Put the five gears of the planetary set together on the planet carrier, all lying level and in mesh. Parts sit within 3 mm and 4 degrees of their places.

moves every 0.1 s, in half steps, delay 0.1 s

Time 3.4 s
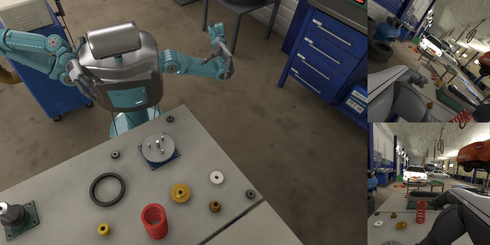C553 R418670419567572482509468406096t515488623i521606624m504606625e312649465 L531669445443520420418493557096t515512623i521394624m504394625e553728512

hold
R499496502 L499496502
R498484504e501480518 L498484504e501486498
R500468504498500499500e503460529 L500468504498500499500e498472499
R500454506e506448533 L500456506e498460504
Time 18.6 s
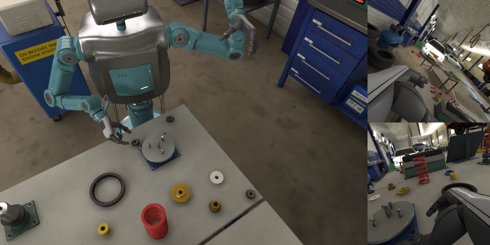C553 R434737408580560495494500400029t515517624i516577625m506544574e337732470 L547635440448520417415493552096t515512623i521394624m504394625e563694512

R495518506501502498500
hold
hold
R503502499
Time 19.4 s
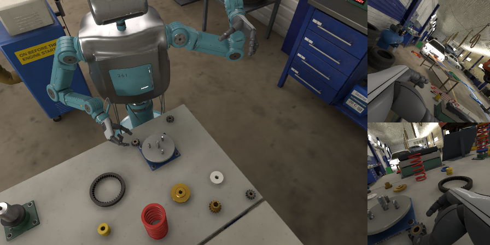C553 R436745411582557493491501400029t515516624i515577625m506544574e338733478 L547635440448520417415493552096t515512623i521394624m504394625e563694512

R525526499
R517518497
R510510498
hold
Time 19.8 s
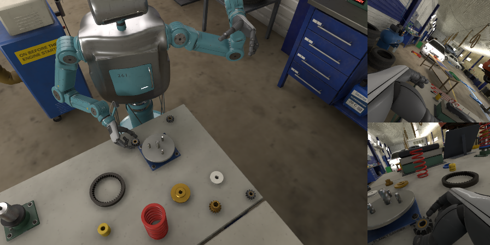C553 R440749410582557493491500400029t515516624i515577625m506544574e343736479 L547635440448520417415493552096t515512623i521394624m504394625e563694512

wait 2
Rt500506500i500496500
hold
Ri500496500
Rt500504500i500496500
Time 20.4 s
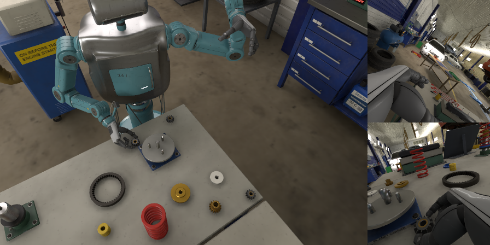C553 R441750410582557493491500400024t515520624i516574625m506544574e344736479 L547635440448520417415493552096t515512623i521394624m504394625e563694512

Rt500499500
Rt500503500
Rt501509498i501492498m500500497
Rt501516496i501487497
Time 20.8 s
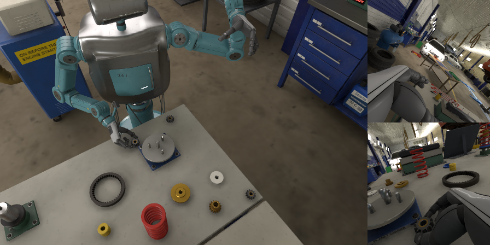C553 R441750410582557493491500400022t515521625i516572625m506544574e344736479 L547635440448520417415493552096t515512623i521394624m504394625e563694512

R500490500t501516496i501486497m500500497
R500470500t501513498i501488498m500500497
R507444495500496500500t501506499i501493499m500500497
R520422485500492500500m500500497
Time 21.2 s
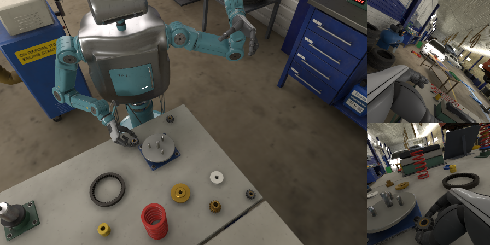C553 R441746410582557493491501400019t515524624i515571625m506544570e344736478 L547635440448520417415493552096t515512623i521394624m504394625e563694512

R539412474500490500500t501509498i501491498m500500497
R554414466500488500500t501511498i501489498m500500497e561510396
R563436462500488500500t501513497i501488497m500500497e566502401
R566470456500490500500t501515497i502486497m500500497e563498424
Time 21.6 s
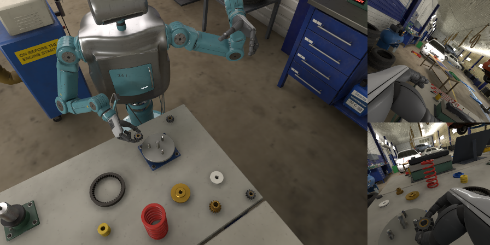C553 R450728404582557499499500400019t515524624i515571625m506544566e352738461 L547635440448520417415493552096t515512623i521394624m504394625e563694512

R553500463498492499500t501516496i502484496m500501498e546498456
R532518480498494499500t501517496m500501498
R511522492t502517496
R501512498i502484496
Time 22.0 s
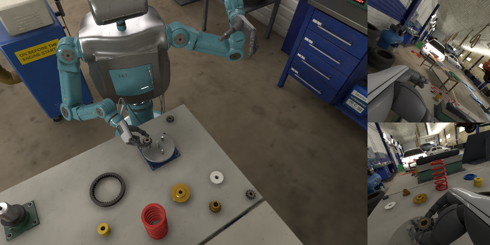C553 R459729398582558503504500400019t515524624i515570625m506545563e362738450 L547636440448520417415493552096t515512623i521394624m504394625e563694512

R500504500
hold
hold
R501506503502502501500
R502514505
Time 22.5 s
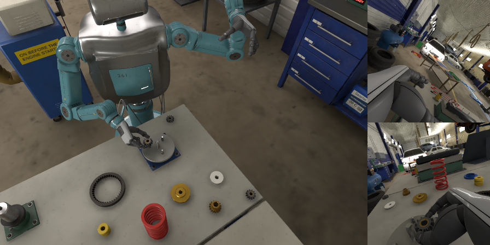C553 R459730398582557503504500400019t515524624i515570625m506545563e362738451 L547635440448520417415493552096t515512623i521394624m504394625e563694512

R503518504
R502520501
R500520500
R498520499
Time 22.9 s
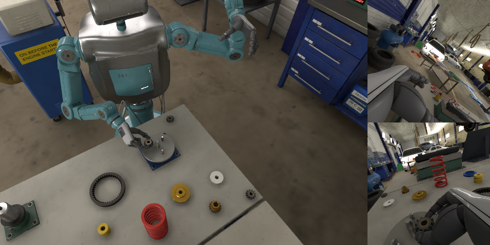C553 R460733399582558503503501400019t515524624i515570625m506545563e362739453 L547635440448520417415493552096t515512623i521394624m504394625e563694512

R498520499
R500520500499500502500
R500520500
R500516500
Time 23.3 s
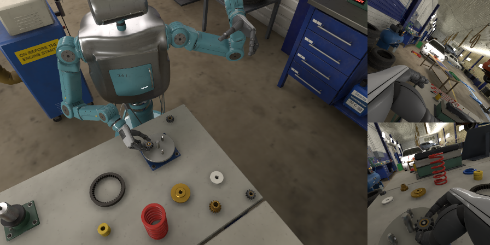C553 R460738399581558503503500400019t515524624i515570625m506545563e361739455 L547635440448520417415493552096t515512623i521394624m504394625e563694512

R500510500
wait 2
Rt500508498i501492498
Rt499500500i499500500
Rt500499500i500501500
Rt500499500i500501500
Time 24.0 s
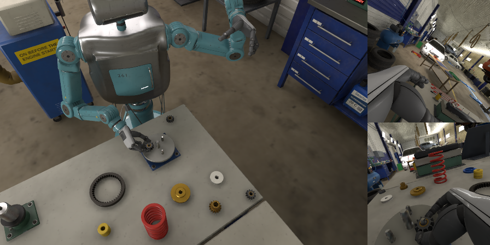C553 R460740399581558503503500400021t515522624i515572625m506545563e360739456 L547635440448520417415493552096t515512623i521394624m504394625e563694512

Rt500498500i500502500
Rt500498500i500502500
Rt500494500i500505500m500499504
Rt500495500i500504500m500499506
Ri500502500m500500507
Rm500500506
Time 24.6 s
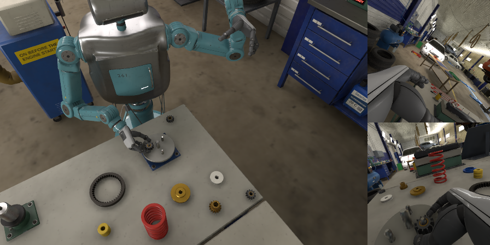C553 R460740399581558503503500400029t515517624i515577625m506544567e360739456 L547635440448520417415493552096t515512623i521394624m504394625e563694512

Rm500500505
Rm500499504
Rm500500502
hold
hold
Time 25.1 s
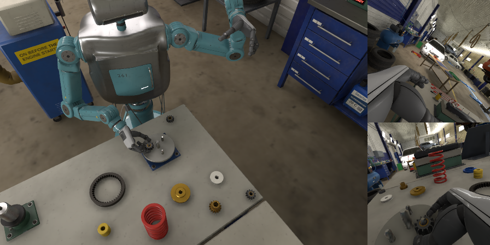C553 R460740399581558503503500400029t515516624i515577625m506544574e360739456 L547635440448520417415493552096t515512623i521394624m504394625e563694512

Lm500501500
Li498500500m500515500
Li496500500m500547485
Li495500500m501555465
Lm502541453
Li498500500m502517465
